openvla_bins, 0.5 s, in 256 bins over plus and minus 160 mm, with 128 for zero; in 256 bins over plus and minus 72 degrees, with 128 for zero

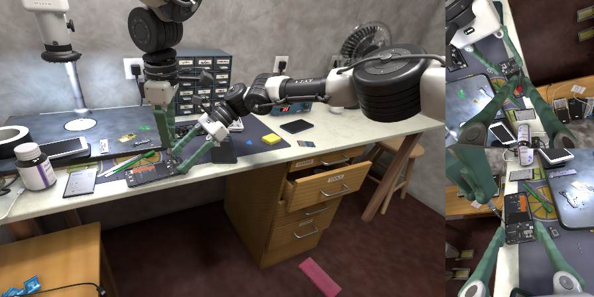R -128 34 667, -72 70 1, -47 -49 73, 69. L -133 -21 573, -5 80 60, -6 60 -80, 8. Camera 413, 7 -85 -53

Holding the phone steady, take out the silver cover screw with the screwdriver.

128 128 128 128 128 128 139 128 132 132 128 128 128 0
